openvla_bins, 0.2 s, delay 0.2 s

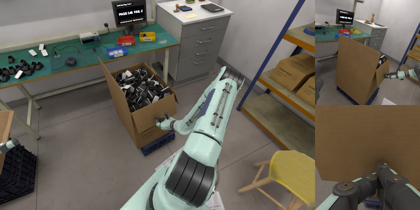R -7 118 1116, -59 -2 81, 76 -34 55, 0, tips 0 19 174, 15 26 191, -15 26 192. L -528 111 527, 46 -50 74, 87 10 -48, 152, tips 0 92 177, 15 -91 178, -15 -91 178. Camera 1494, 0 -66 -75

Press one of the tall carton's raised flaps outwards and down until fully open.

127 128 129 128 128 128 0 128 128 129 128 128 128 128 128 128 128 128 128 128 128 128 255 128 128 128 128 128 128 128 128 128
